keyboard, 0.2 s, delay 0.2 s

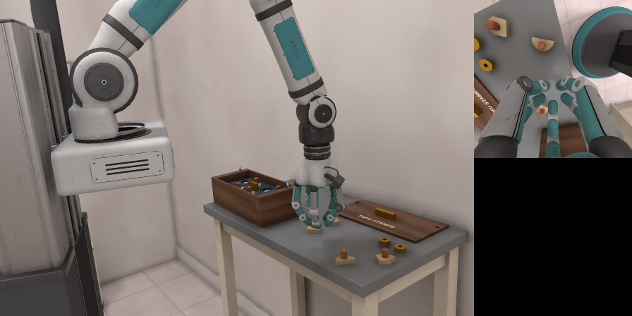R 160 384 918, -1 100 0, -77 -1 64, 28, tips 0 -21 147, 21 -7 147, 13 18 147, -13 18 146, -21 -7 146. Base. Camera 463, -2 24 97, 100 8 0

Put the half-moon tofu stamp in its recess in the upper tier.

> d14 f9 s24 q1
